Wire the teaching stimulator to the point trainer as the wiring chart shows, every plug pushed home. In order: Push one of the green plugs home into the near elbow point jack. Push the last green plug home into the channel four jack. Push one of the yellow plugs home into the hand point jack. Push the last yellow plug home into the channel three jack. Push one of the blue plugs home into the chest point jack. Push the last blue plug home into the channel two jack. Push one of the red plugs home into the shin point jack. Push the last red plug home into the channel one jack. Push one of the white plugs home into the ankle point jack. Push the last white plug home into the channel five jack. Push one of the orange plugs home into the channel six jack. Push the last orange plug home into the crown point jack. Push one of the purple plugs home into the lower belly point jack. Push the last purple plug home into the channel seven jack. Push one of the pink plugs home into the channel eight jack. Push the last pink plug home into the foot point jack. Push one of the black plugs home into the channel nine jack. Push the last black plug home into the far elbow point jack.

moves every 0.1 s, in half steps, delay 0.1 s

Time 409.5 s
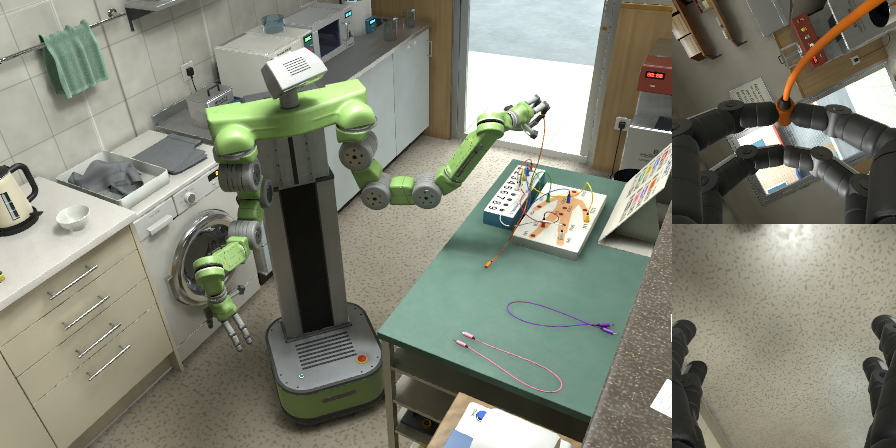C535 R392821579503600504569500428126t518426647i518574647m482574647r482426647e404781649 L652720701579517559464591521006t518511631i518489630m482495632r482506632e557769676

L513552527464502492500i502507496r500489494
L509552526464502494500i502507496r500490494
L507554528464502494500i502507496
L507556526464500494500i502507496
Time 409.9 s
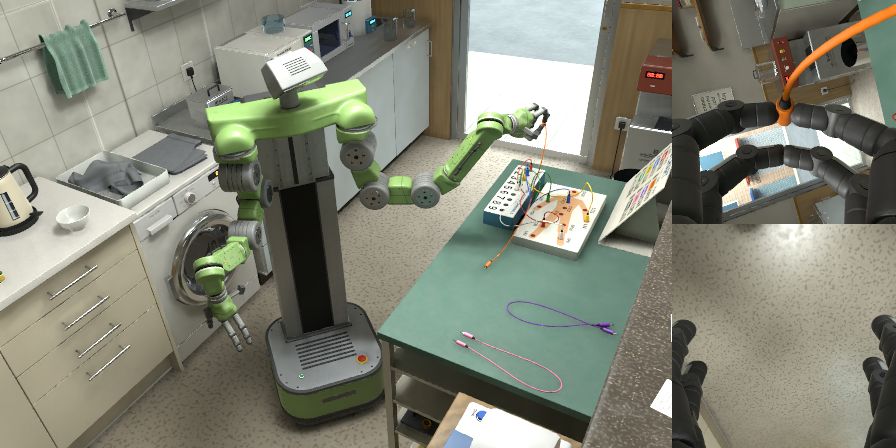C535 R392821579503600504569500428126t518426647i518574647m482574647r482426647e404781649 L655732706581529552469595496006t518511631i518489630m482495632r482506632e555773682

L507554526464500494500i502507496
L505556524462498496500i502507496
L501556524462498496500i502507496
L499556524464498498500i502507496
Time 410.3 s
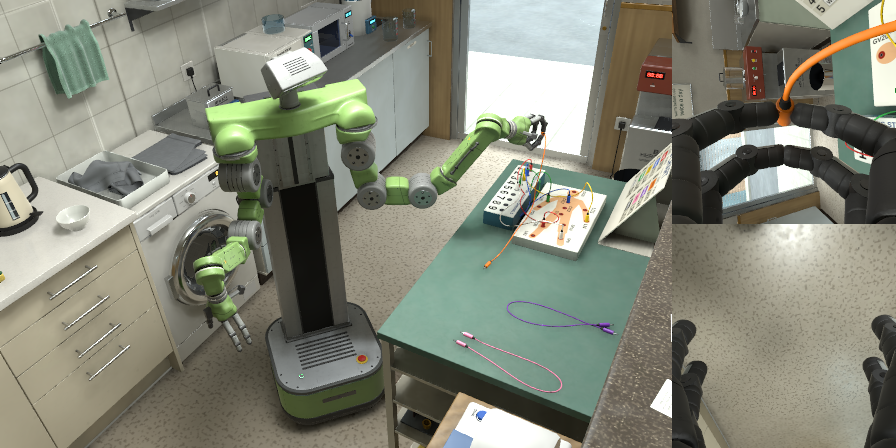C535 R392821579503600504569500428126t518426647i518574647m482574647r482426647e404781649 L657746711581539543472591469006t518511631i518489630m482495632r482506632e552776687

L497556524464496498500i502507496
L497556522464494498500i502507496
L495556520464494500500i502507496
L493556520464494500500i502507496
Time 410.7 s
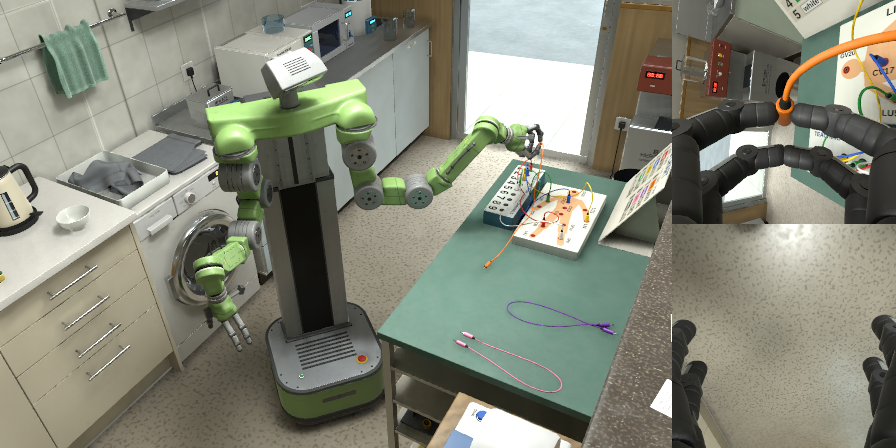C535 R392821579503600504569500428126t518426647i518574647m482574647r482426647e404781649 L657761716580550533475577442006t518511631i518489630m482495632r482506632e549779692

L491556518464494500500i502507496
L489556515464492502500i502507496
L487554515464492502500i502507496
L485554513464490502500i502507496
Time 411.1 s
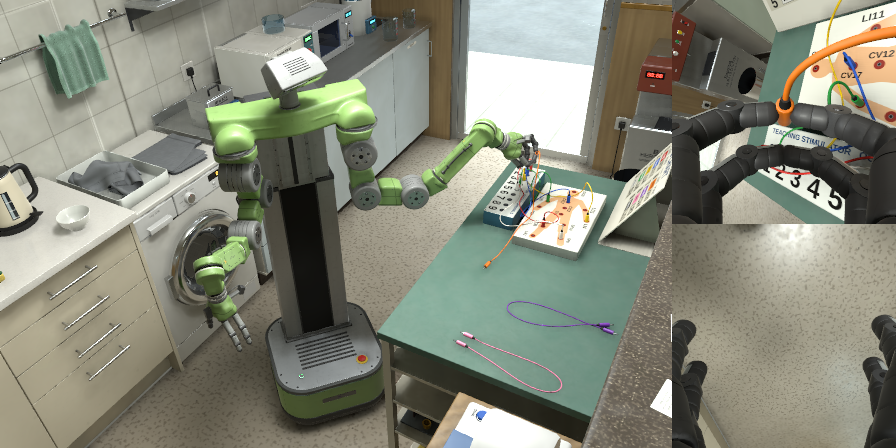C535 R392821579503600504569500428126t518426647i518574647m482574647r482426647e404781649 L655772718578558524478561424006t518511631i518489630m482495632r482506632e545782696

L483550511466490504500i502507496
L484548509466490506500i502507496
L482548509466488506500i502507496
L480546507466488506500i502507496
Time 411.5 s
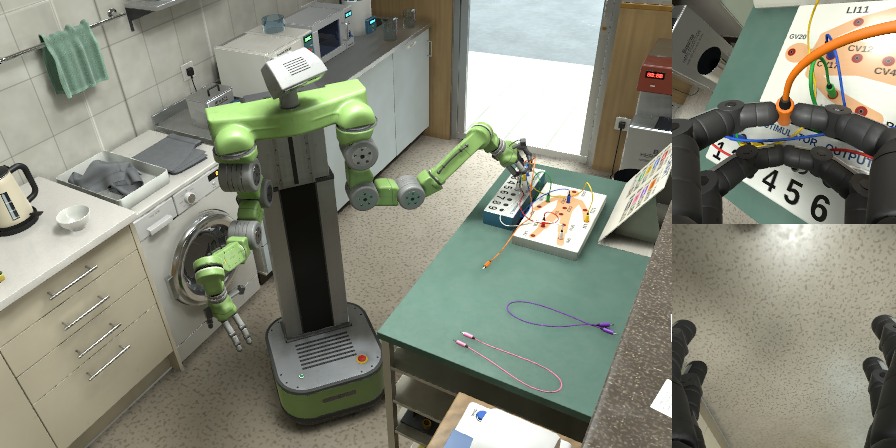C535 R392821579503600504569500428126t518426647i518574647m482574647r482426647e404781649 L651785720573567512484534407006t518511631i518489630m482495632r482506632e542784698

L480542505466488506500i502507496
L478542503466488508500i502507496
L476538501467488510500i502507496
L474536501472488509500i502507496
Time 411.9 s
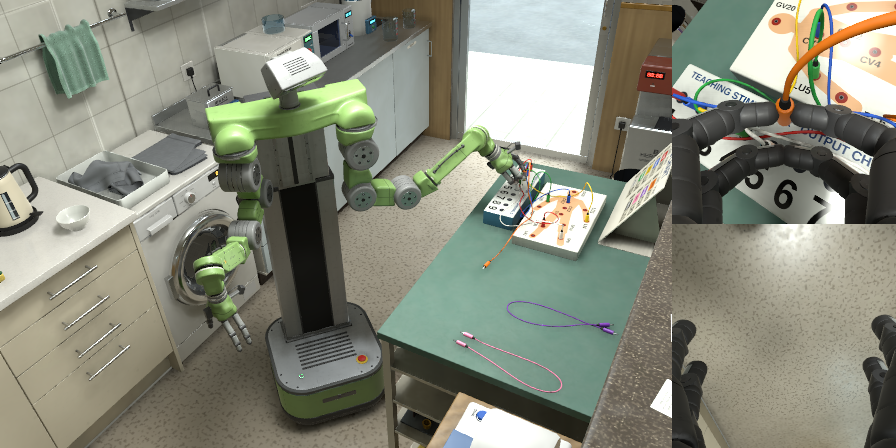C535 R392821579503600503569500428126t518426647i518574647m482574647r482426647e404781649 L646795720568573501492509401006t518511631i518489630m482495632r482506632e539785700

L474536499478490507500i502507496
L480524499486494505500i502507496
Li502507496
Li502507496
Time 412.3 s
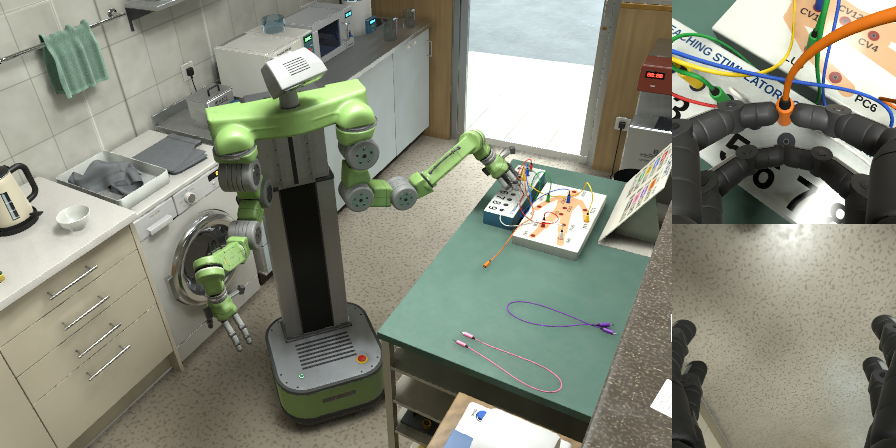C535 R392821579503600503569500428126t518426647i518574647m482574647r482426647e404781649 L643799720566575497496500400006t518511631i518489630m482495632r482506632e536786701

Li502507496
Li502507496
Li501507496
Li501507496
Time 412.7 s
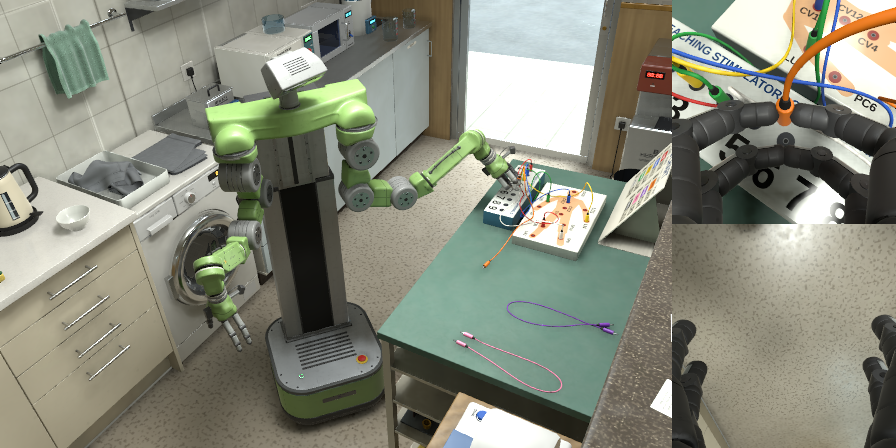C535 R392821579503600503569500428126t518426647i518574647m482574647r482426647e404781649 L643799720566575497496500400006t518511631i518489630m482495632r482506632e536786701

Lt501496498i501506497m500510494
L494506500t501497498i501505497m500509494r500492495
L486516499t500497499i501504498m500508496r500493496
L484522499500498500500t500498499i501504498
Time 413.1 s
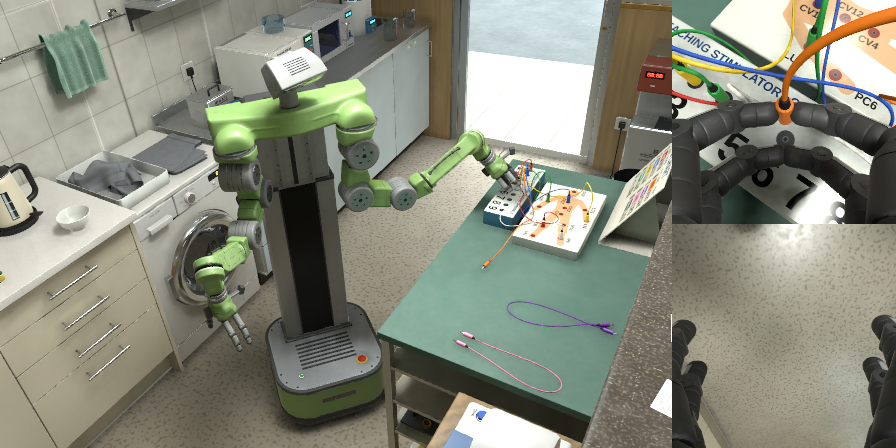C535 R392821579503600503569500428126t518426647i518574647m482574647r482426647e404781649 L642802719566575498496500400007t518511631i518489630m482495632r482506632e535787700

L486526499i501503498m500507496
L492518498i502503499r500493497
L496506500i502503499
Li502503499
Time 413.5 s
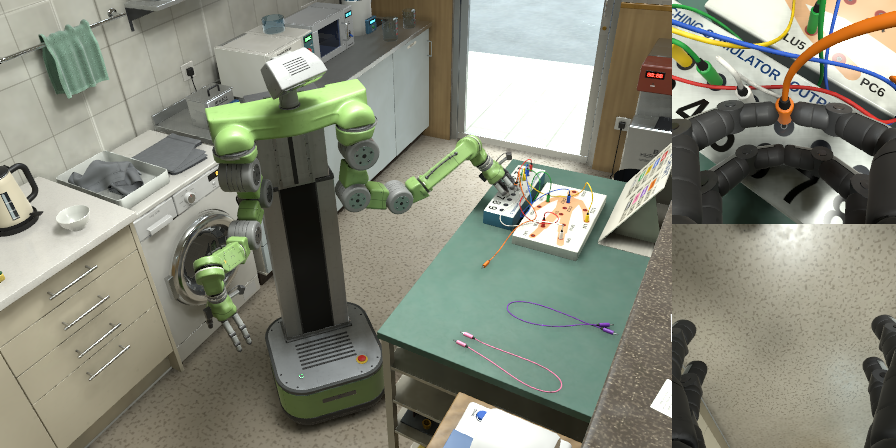C535 R392821579503600503569500428126t518426647i518574647m482574647r482426647e404781649 L640805719566575498497500400007t519511631i518488630m482495633r482506632e532789699

Li502503498
Li502503498r500493496
Li502503498
L498500502i502503498
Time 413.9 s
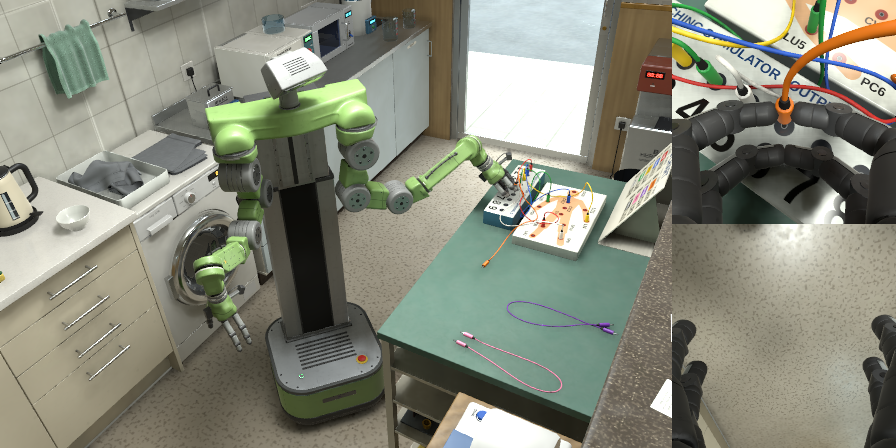C535 R392821579503600503569500428126t518426647i518574647m482574647r482426647e404781649 L640805719566576498497500400007t519511631i518488630m482495633r482506632e532789699

L496504502i502503499
L494508502i502503499
L496510502i502503499
L496506502500500508500i502503498
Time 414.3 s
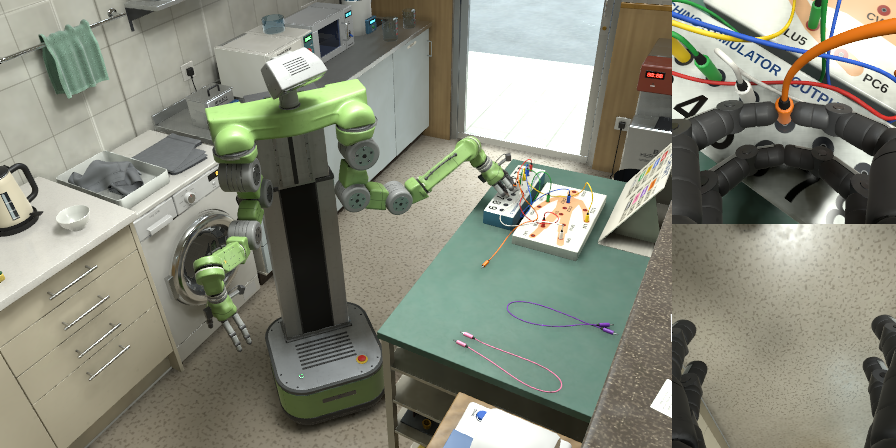C535 R392821579503600503569500428126t518426647i518574647m482574647r482426647e404781649 L640806719566575498497500400007t519511631i518488630m482495632r482506632e531789699

L494504500501500516500i502503498
L494502500501500520500i502504498
L494502500499500520500i502504499m500508496r500492496
L496500500499500514500i502504499r500493496
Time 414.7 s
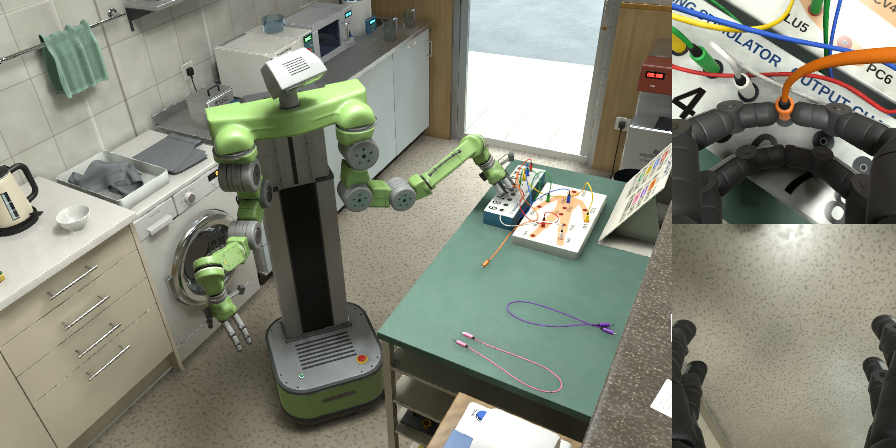C535 R392821579503600503569500428126t518426647i518574647m482574647r482426647e404781649 L639807719555584498497500400007t519511630i518489630m482495632r482506632e536785700

Li502503499m500507496
Li502503498
Lt500497499i502504498m500508496r500492496
Lt500498499i502503498r500493496
